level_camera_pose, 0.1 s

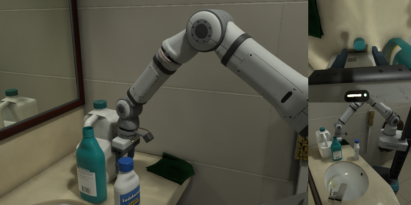R -109 500 893, -11 99 7, -45 1 -89, 62. Camera 572, 0 29 96, 100 1 0
R473625473489599507455501411062

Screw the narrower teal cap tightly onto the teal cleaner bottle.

R472626474
